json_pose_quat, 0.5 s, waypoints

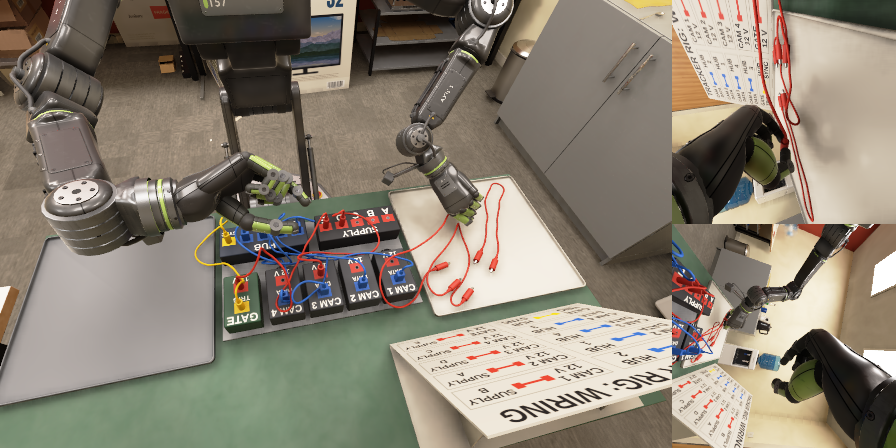R 598 37 288, 44 84 -31, -83 51 22, 13, tips 15 27 124, 15 67 125, 6 43 74, -10 41 66, -22 39 59. L 480 453 41, 4 77 -64, -100 5 -1, 2, tips 17 -34 107, 18 -57 108, 6 -45 64, -10 -43 57, -22 -42 52. Base. Camera 848 23 625, -54 16 -82, 21 98 5
{"right": {"position": [0.598, 0.037, 0.288], "rotation": [0.462, -0.337, 0.736, 0.362], "gripper": 0.013, "thumb": [0.015, 0.027, 0.124], "index": [0.015, 0.067, 0.125], "middle": [0.006, 0.043, 0.074], "ring": [-0.010, 0.041, 0.066], "little": [-0.022, 0.039, 0.059]}, "left": {"position": [0.480, 0.453, 0.041], "rotation": [0.309, -0.625, 0.655, 0.291], "gripper": 0.002, "thumb": [0.017, -0.034, 0.107], "index": [0.018, -0.057, 0.108], "middle": [0.006, -0.045, 0.064], "ring": [-0.010, -0.043, 0.057], "little": [-0.022, -0.042, 0.052]}, "base": [0.000, 0.000, 0.000]}

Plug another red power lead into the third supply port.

{"right": {"position": [0.596, 0.052, 0.284], "rotation": [0.462, -0.336, 0.736, 0.362], "middle": [0.006, 0.043, 0.075], "little": [-0.021, 0.039, 0.059]}, "left": {"position": [0.549, 0.372, 0.153], "rotation": [0.136, -0.761, 0.616, 0.152], "gripper": 0.000, "thumb": [0.018, -0.038, 0.105], "index": [0.019, -0.052, 0.106], "middle": [0.006, -0.045, 0.063], "ring": [-0.011, -0.043, 0.057], "little": [-0.021, -0.041, 0.051]}}
